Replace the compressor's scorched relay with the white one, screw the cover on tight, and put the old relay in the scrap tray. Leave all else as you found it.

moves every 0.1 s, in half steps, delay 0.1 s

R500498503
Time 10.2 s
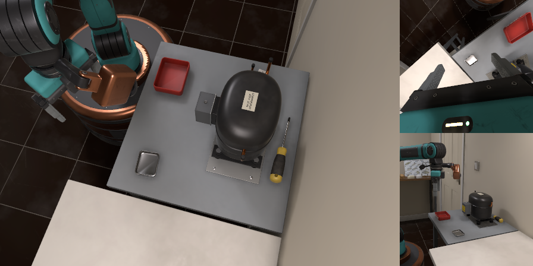C569 R430651331500600500560500580110

E490507
E465524
E431548
E398572
E377586
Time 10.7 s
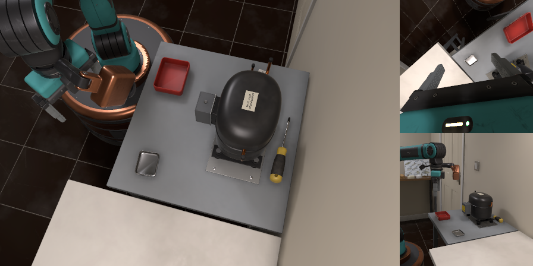C569 R430651331500600500560500580110

E374588
E390576
E423553
hold
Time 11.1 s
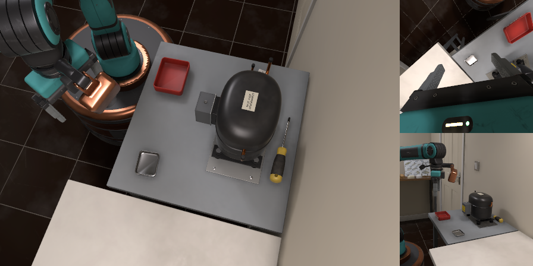C569 R430651331500600500560500580110

hold
hold
hold
hold
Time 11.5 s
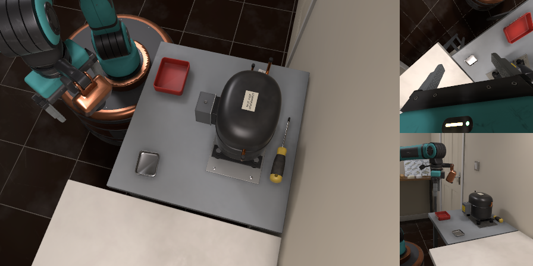C569 R430651331500600500560500580110

hold
R522500489496490495460
R547504470492478489460
R586510444486460481460
R612516426483448475464
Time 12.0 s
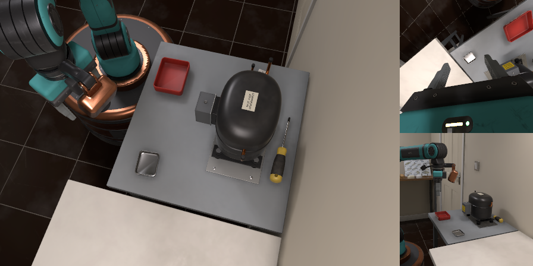C569 R436652327504600497552500585062

R633518414481438469500
R642518409482434464500
R646516408486432460500
R648516411490430459500
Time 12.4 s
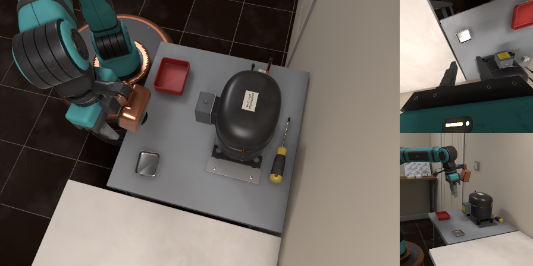C569 R457655313523597493520502598044

R645516413493432458500
R638514418496436460500
R615512434498446466500
R588508452500458474500
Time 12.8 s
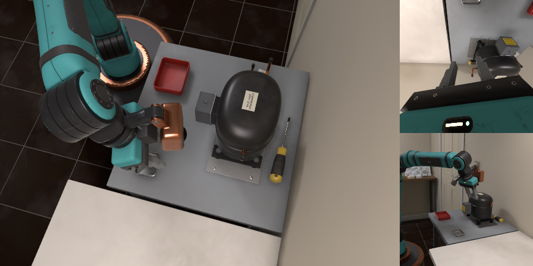C569 R479658299543590503485504599044

R554502474500472484500
R527498489500486490500
hold
hold
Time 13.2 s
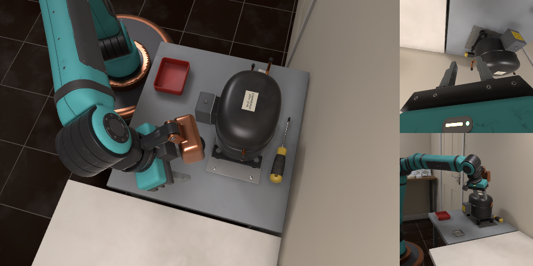C569 R486659296549587509474505596044

hold
hold
R499498502
hold
R499496504
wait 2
R519508499501492496500
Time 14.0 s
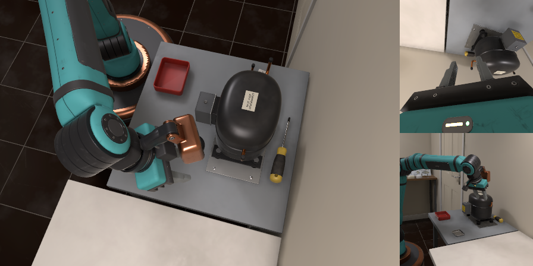C569 R486658296550586509474505596044

R541524492503482490500
R576548481505468483500
R600568474507458477500
R617578469509450474500
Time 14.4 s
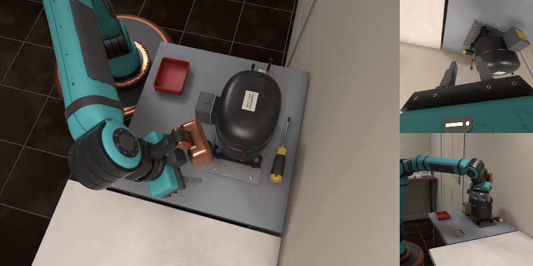C569 R493663294553584515464506593044

R623584469512446472500
R625586473513444473500
R623590478515446474500
R621596494516450477500
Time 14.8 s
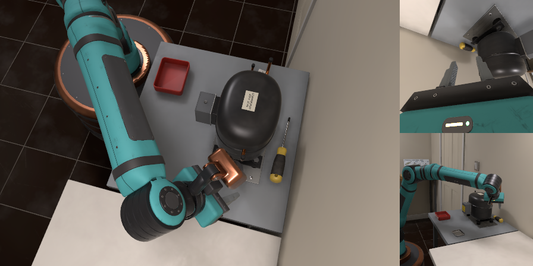C569 R512677289556574536440507579044

R615602511515458481500
R602602538512470487500
R586598556
R564580561
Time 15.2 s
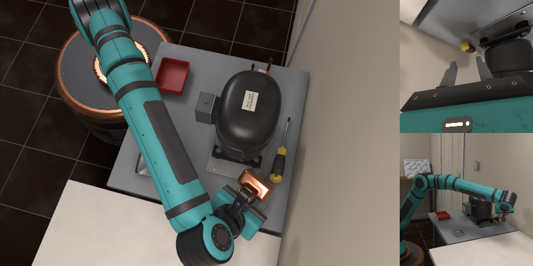C569 R532695291553565555423508564044

R546560552
R525536534
R511518517
hold
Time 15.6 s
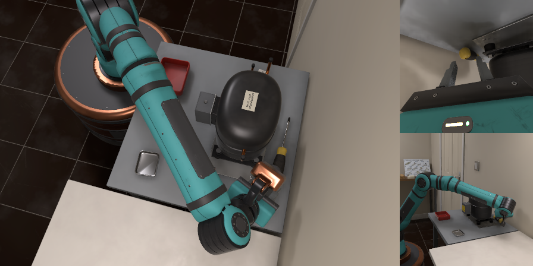C569 R538703298553564556423508563044

hold
hold
R509506511500498500503
R517516520500498503500
R525524526
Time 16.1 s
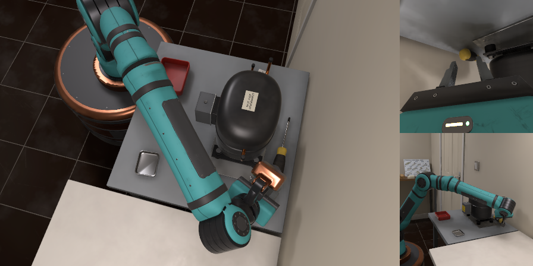C569 R538704298553564556423508563046

R527526530501498504500
R524524527
R521524526
R520524525
